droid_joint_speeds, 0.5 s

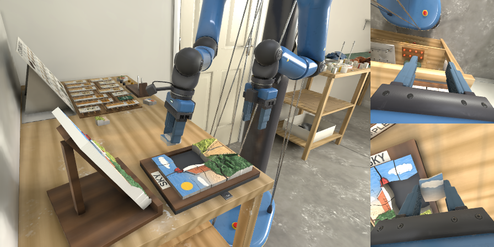R joints -46 31 68 -9 -92 -129, 495 167 71, 19 -3 -98, -10 -99 1, 47. L joints 8 -34 143 0 -109 -9, 219 236 91, 0 0 -100, 0 100 0, 60. Torso joints 766. Base. Camera 793 708 416, -48 -76 -44, -86 51 5

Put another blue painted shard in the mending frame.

[-0.10, 0.25, -0.45, 0.01, 0.22, -0.08, 0.61, 0.00, 0.00, 0.00, 0.00, 0.00, 0.00, 0.36, 0.000, 0.000, 0.000, 0.000]
